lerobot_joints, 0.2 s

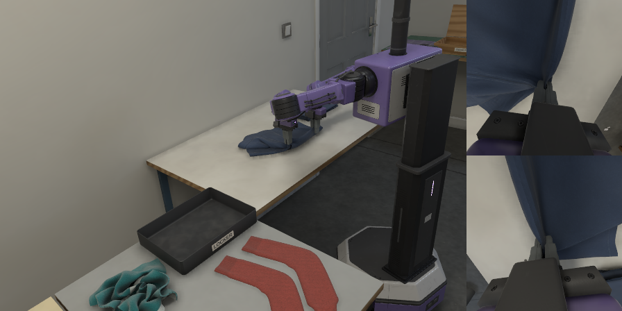R joints 76 3 83 85 -74 -94 10, 415 104 28, -1 5 -100, 98 20 0, 9. L joints 93 86 68 128 -75 -85 -12, 373 316 56, 1 -8 -100, -98 -20 1, 4. Torso joints 751. Base. Camera -952 1423 900, 76 -46 -46, -56 -82 -10
{"right_j1.pos": 76.3, "right_j2.pos": 2.7, "right_j3.pos": 82.9, "right_j4.pos": 84.8, "right_j5.pos": -74.0, "right_j6.pos": -94.1, "right_j7.pos": 10.4, "right_grip.pos": 10, "left_j1.pos": 93.2, "left_j2.pos": 86.4, "left_j3.pos": 67.6, "left_j4.pos": 128.4, "left_j5.pos": -74.5, "left_j6.pos": -84.5, "left_j7.pos": -11.6, "left_grip.pos": 5, "t1.pos": 751.4, "forward.pos": 0.0, "left.pos": 0.0, "turn_left.pos": 0.0}

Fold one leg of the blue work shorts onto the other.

{"right_j1.pos": 76.2, "right_j2.pos": 2.7, "right_j3.pos": 82.9, "right_j4.pos": 84.7, "right_j5.pos": -74.0, "right_j6.pos": -94.1, "right_j7.pos": 10.4, "right_grip.pos": 5, "left_j1.pos": 93.2, "left_j2.pos": 86.3, "left_j3.pos": 67.6, "left_j4.pos": 128.3, "left_j5.pos": -74.4, "left_j6.pos": -84.6, "left_j7.pos": -11.6, "left_grip.pos": 0, "t1.pos": 751.4, "forward.pos": 0.0, "left.pos": 0.0, "turn_left.pos": 0.0}
